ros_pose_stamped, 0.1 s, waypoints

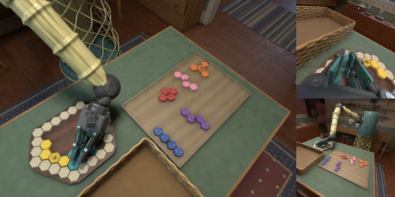R 891 -611 59, 29 -81 -52, -94 -34 0, 13. Camera 1124 -614 676, -31 43 -85, 74 67 7
pose: {position: {x: 0.8908, y: -0.6109, z: 0.0590}, orientation: {x: 0.712, y: -0.502, z: 0.401, w: 0.284}}
gripper: {position: 0.0127}

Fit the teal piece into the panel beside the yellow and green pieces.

pose: {position: {x: 0.8905, y: -0.6114, z: 0.0589}, orientation: {x: 0.712, y: -0.498, z: 0.406, w: 0.284}}
gripper: {position: 0.0229}
